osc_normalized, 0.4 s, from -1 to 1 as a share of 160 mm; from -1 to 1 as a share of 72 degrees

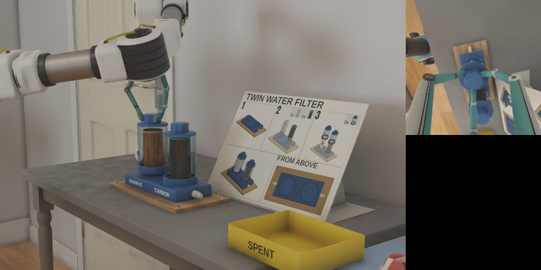R 512 -237 202, 0 0 -100, 70 -71 0, 40, tips 0 -26 198, 23 14 199, -23 13 198. Camera -491 -1642 444, 64 75 -17, 76 -65 -1

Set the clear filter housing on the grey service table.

[-0.001, 0.001, 0.006, 0.001, -0.001, 0.583, 0.71, 0.000, 0.000, 0.000, 0.000, 0.000, 0.000, 0.000, 0.000, 0.000]
